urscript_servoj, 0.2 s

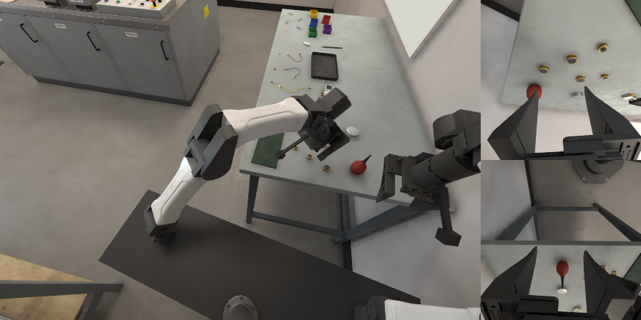R joints 4 0 94 77 90 1, 324 -280 1015, 15 1 -99, -5 100 0, 75. L joints 41 42 60 42 87 -2, 476 -74 944, 41 -43 -80, 70 71 -2, 75. Camera 19 25 1493, 50 20 -84, 36 -93 0
servoj([0.0716, 0.0079, 1.6476, 1.3358, 1.5697, 0.0194]) # right
rq_move(1) # right
servoj([0.7183, 0.7313, 1.0420, 0.7268, 1.5175, -0.0336]) # left
rq_move(1) # left

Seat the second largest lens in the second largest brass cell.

servoj([0.7083, 0.7260, 1.0373, 0.7463, 1.5122, -0.0458]) # left
rq_move(3) # left
